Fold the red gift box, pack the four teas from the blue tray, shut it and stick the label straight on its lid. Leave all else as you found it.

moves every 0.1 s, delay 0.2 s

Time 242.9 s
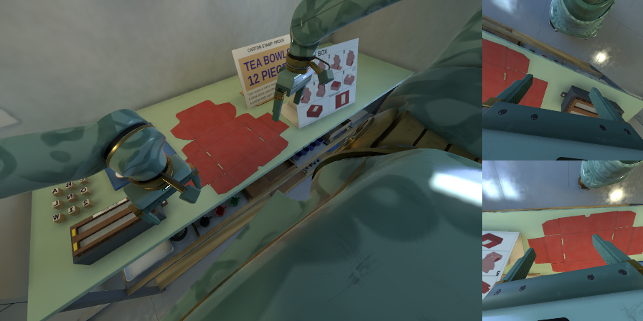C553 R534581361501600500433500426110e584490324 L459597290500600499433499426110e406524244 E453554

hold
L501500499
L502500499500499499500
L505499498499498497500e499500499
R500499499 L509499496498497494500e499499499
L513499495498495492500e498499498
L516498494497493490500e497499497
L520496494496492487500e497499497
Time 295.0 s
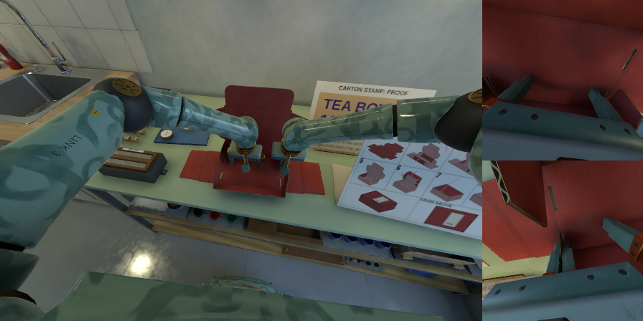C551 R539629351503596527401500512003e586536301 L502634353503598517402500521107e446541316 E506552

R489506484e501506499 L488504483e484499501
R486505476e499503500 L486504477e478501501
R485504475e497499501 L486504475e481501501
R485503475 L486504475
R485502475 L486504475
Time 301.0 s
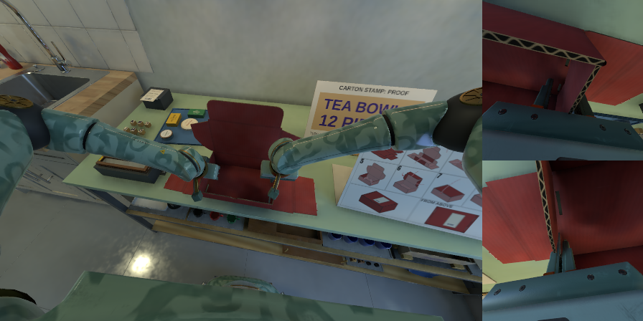C551 R529631332503597526401500511002e584537301 L467632340508589545402500518036e402544306 E506552

hold
hold
hold
R501501500500500500517
hold
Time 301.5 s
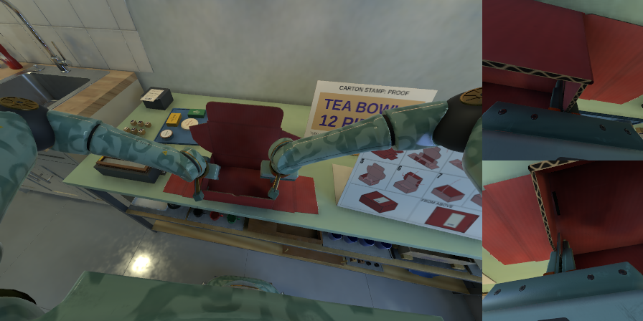C551 R528631331503597526401500510002e584537301 L467633341508589546402499518002e403545307 E506552

L500506499502500499500
hold
R500499500500500500508
R500493500
R499484500500501500504 L500508499
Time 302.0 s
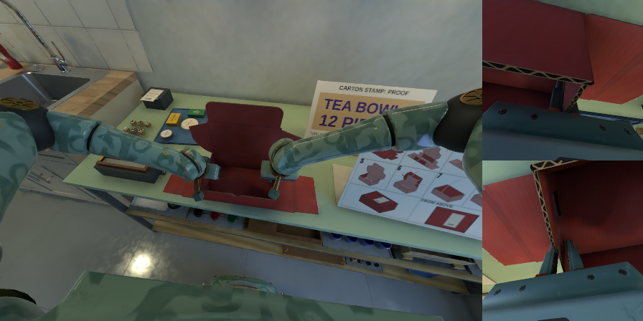C551 R529631331502597526401500510027e584537301 L467633341508589546402499518002e403545307 E506552

R499473499500502500500 L500509499e501506500
R500466496499503500518 L500510498e502506500
R506466493498504500500
R513471489497504501540
R525483486495503502500
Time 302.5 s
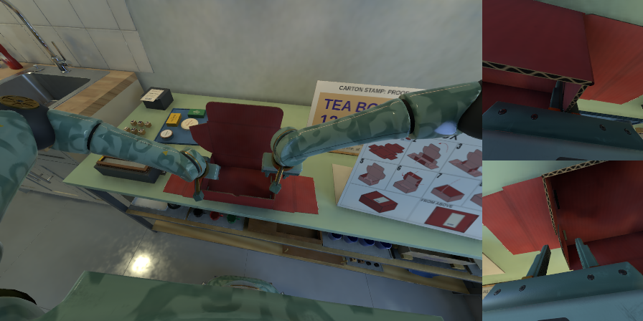C551 R529618330503597525401500514049e587527300 L467633341508588546402500518002e403545307 E506552

R536497485495501503520
R542509487496500504500
R542516489497500503506
R537523492499500502500
R529528494e525526482
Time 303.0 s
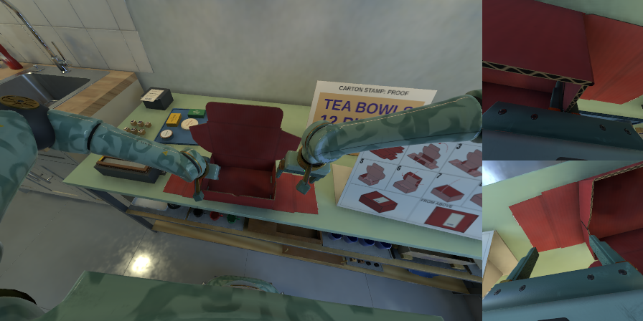C551 R545616324499598519401495517105e602525292 L467633341508588546402499518002e403545307 E506552

R518530496e515529489
R509529499500500500500e504525497
R503524500e499516501
R500518500
R500512500
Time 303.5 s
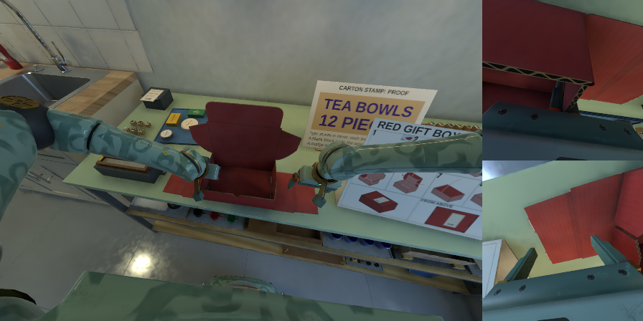C551 R556631321497598518401494516105e612538284 L467633341508588546402499518002e403545307 E506552

R500507501
R500505501
R500506501
R500507500
hold
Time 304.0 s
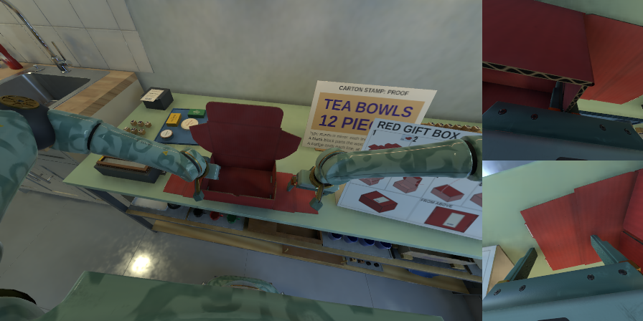C551 R556634321499598519401495517105e611540286 L467633341508588546402500518002e403545307 E506552

hold
R497505503500499503500 L500510499
R494504505500497503500 L500511500
R492503506500497503500 L501511501
R490502507
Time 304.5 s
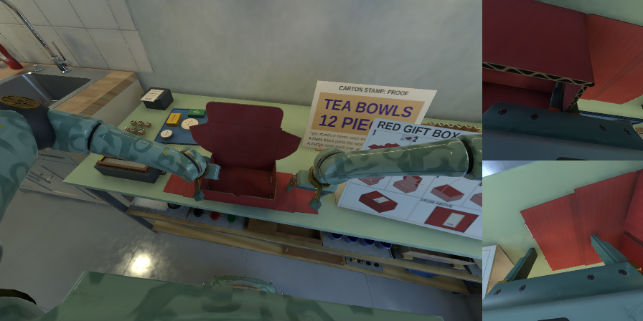C551 R555634322500598518401497516106e610540287 L467633341508588546402499518002e403545307 E506552

R490502506501498503500
R491502505
R494501503
R494499504
R494496504
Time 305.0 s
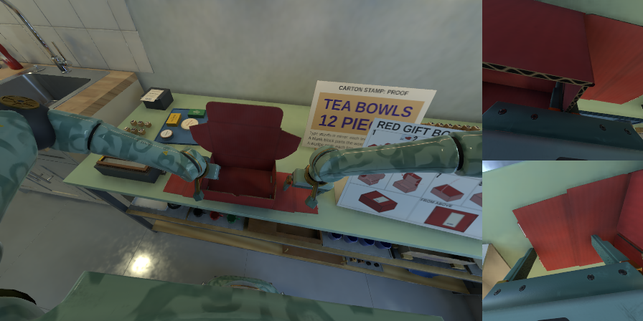C551 R553634323499598517401497514107e608540289 L467633341508588546402499518002e403545307 E506552

R494493503
R493490502 L501511501
R492488502
R490486503
R488484503
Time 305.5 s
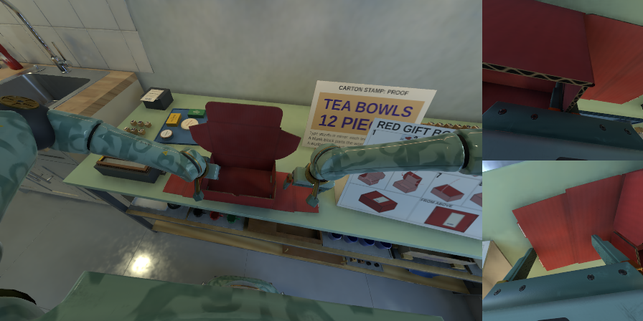C551 R552630323498598518401496513107e608538288 L467633341507588546402499517002e403545307 E506552

R485484503
R482483504
R478484504
R474485505500500503507
R471488505
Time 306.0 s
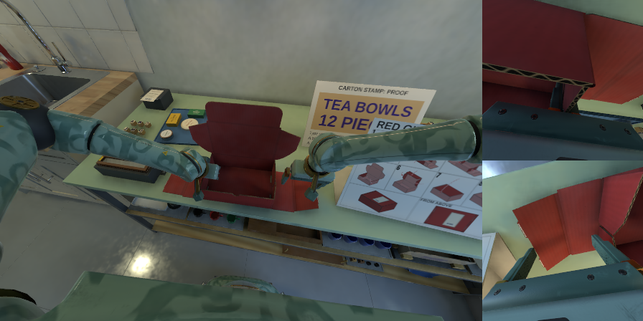C551 R549622324500598518401497513107e607534289 L466633341507588546401499517002e403545307 E506552

R472491505
R487490503500499504510
R503486500
R514487497501500502495
R521491494502500502481
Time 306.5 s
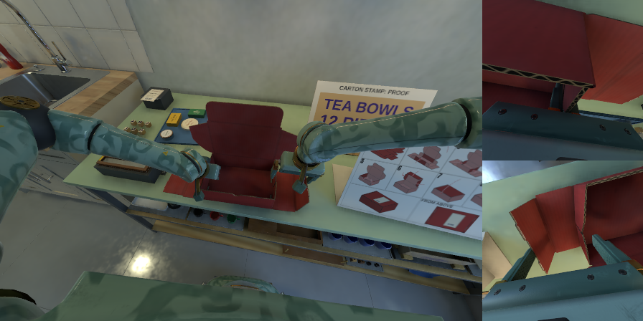C551 R540615325497598518401494513110e601530293 L467633341508588547402500517002e403545307 E506552

R529497489502499503500
R535501485502499504468e537503465
R537506483503499505500
R536511484504498506460
R534517485504498507460
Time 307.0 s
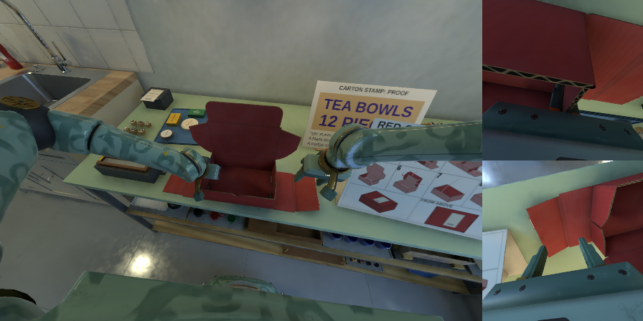C551 R553613319491597522401488512059e615529281 L467633341508588547402499517002e403545307 E506552

R530520487503498508470
R519514492502499505500
R508506498501500502500
hold
hold
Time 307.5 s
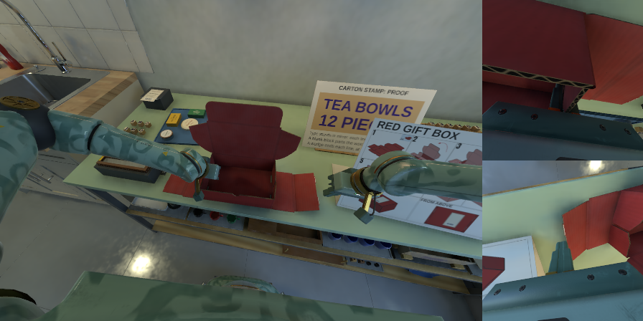C551 R567619313479594527403477508000e630537259 L467633341508588547402499517002e403545307 E506552

hold
hold
R499500502
hold
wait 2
R500514502500499502500
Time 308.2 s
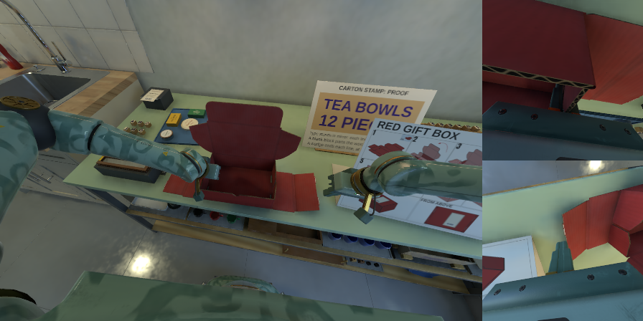C551 R567619313480594527403477508000e630537259 L467633341508588547402499517002e403545307 E506552

R500526503501498505500
R497527503501498507500
R492520503501498508500
R481505505501498509500
R473491507501498510500e496499509
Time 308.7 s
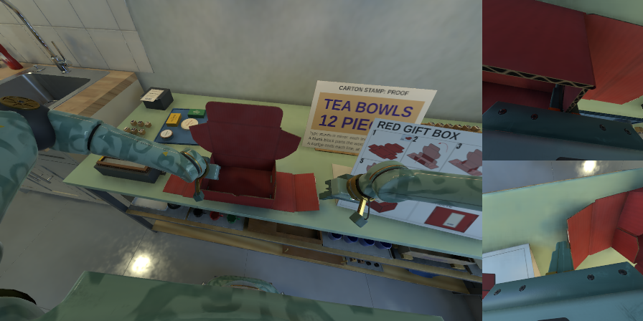C551 R566628314472592527405470506000e630541260 L467633341508588547402499517002e403545307 E506552

R465483511501498508500e493495516
R469483514500499503500e490495520
R475481514e489491521
R476481515499500499500e486489524
R475482515499501497500
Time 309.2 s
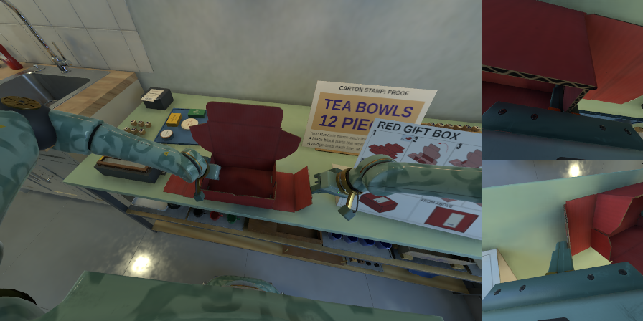C551 R552621318462588527409460503000e626540268 L467633341507588547401499517002e403545308 E506552

R475482514499501495500
R474484513499502493500
R473486511499502492523
R471492509499503491500
R471499507499503491540
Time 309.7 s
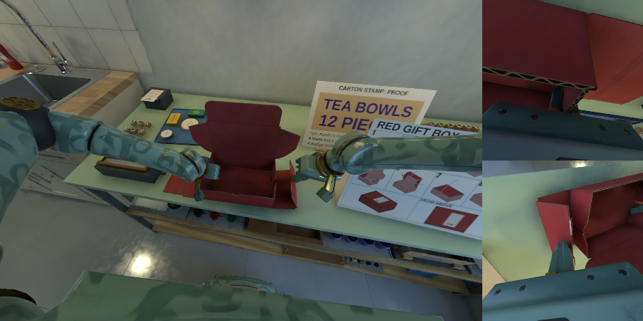C551 R539613324472592526405469506000e615533282 L467633341508588547401500517002e403545307 E506552

R472507506499502491538
R474512506499502491539
R478514507502502491500
R482515507504502491484
R489517507506503491500 L500510500
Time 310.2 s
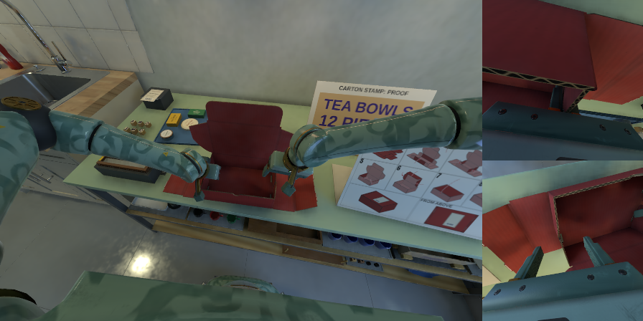C551 R526616326488596526402485510079e595531297 L467633341508588547401499517002e403545307 E506552

R495519507507503491476 L500509500
R500520509510502491500e477509509 L500508500
R505520509512502492482e481511507 L500507500
R508516508511501495500e492513503 L500505500
R509511507508501497479e503515499 L500504500
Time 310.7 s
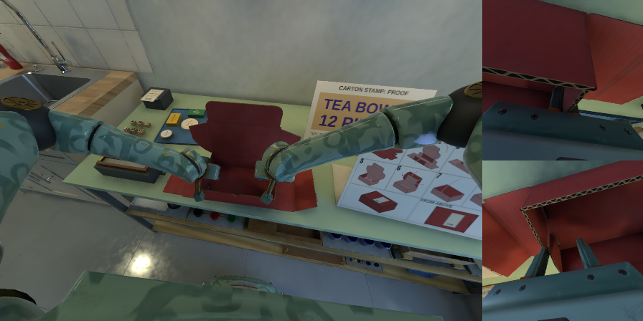C551 R524626330505591541401499514035e581536302 L467633341508588547401499517002e403545307 E506552

R509506505506500499500
R507503502505500500500
R504502500
hold
hold
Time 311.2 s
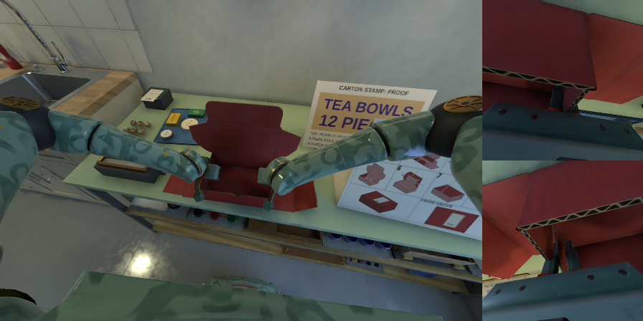C551 R527629332507586550401499514014e583540301 L467633341508588547401499517002e403545307 E506552

hold
hold
hold
R500500500
R500500499
hold
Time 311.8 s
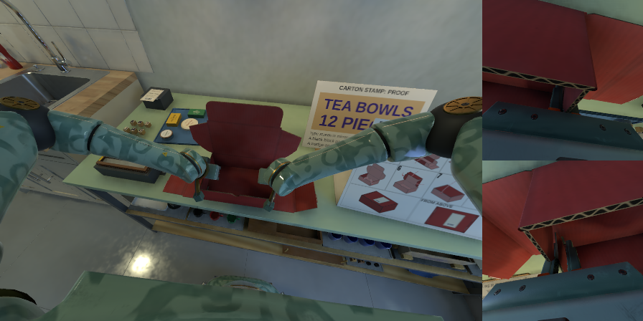C551 R528629332507587550401499514014e583541301 L467633341508588547402500517002e403545307 E506552

R500500500
hold
L500503500501500499505
R501500502
R501501503 L500502500
R501501503 L500501500
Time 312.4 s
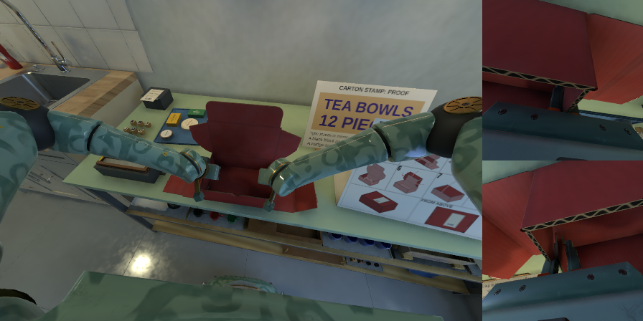C551 R528629332507587550401499514014e583540301 L467633341508588547401500517002e403545307 E506552

R501501503 L500500500
hold
hold
hold
R499500500500500499496
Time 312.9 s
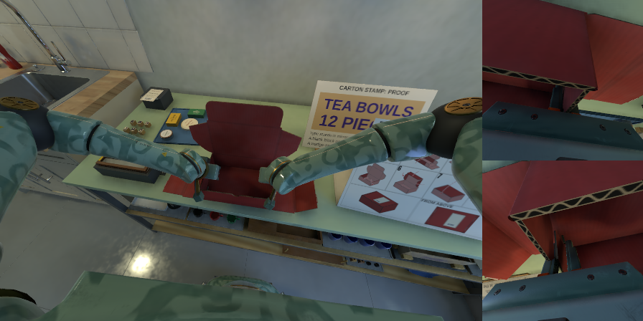C551 R528630333507587550401499514014e584541301 L467633341508588547402500517003e403545306 E506552

hold
R500500500500500500496
R501499499500500500497
hold
R500500500500500500497
hold
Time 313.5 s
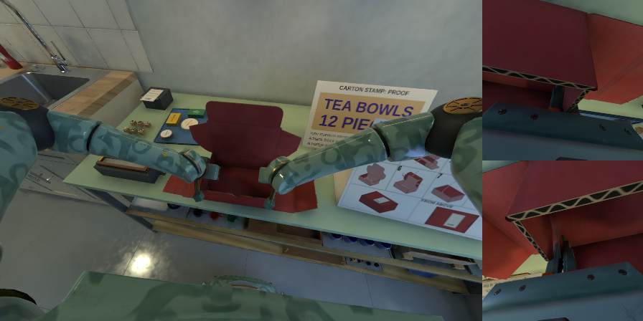C551 R528630333507587550401500514005e583541301 L467633341508588547402500517003e403545306 E506552

hold
L500500500501501500516
hold
R500500500500500500505
L500501500500500499500
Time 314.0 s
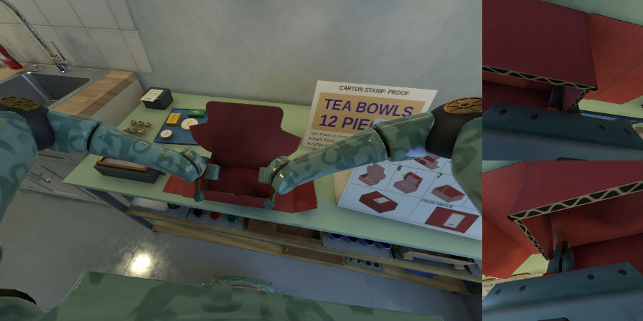C551 R528630333507587549401500514002e583541301 L467633341508588547402499518019e403545306 E506552

L500501499
L499500497499499500500
R500499500 L499499495498498501500
L498499494497498501500
L499500494497498500500
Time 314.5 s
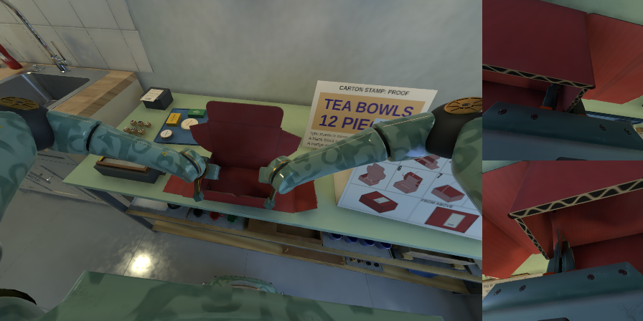C551 R528630333507587549401500514002e583541301 L467633340508588546402500517019e403545306 E506552

L499501496
L499503497
L499505498
L500507498
hold
